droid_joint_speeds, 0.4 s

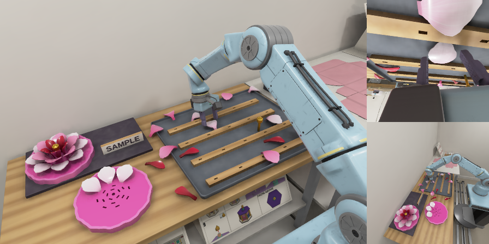R joints 7 58 14 70 -35 80 -35, 656 1 38, -25 1 -97, 33 -94 -9, 58. Torso joints 531. Base. Camera -27 386 615, 74 -32 -59, -45 -89 -8

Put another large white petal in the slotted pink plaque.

[0.01, 0.01, 0.00, 0.04, 0.02, -0.07, 0.03, 0.19, 0.000, 0.000, 0.000, 0.000]
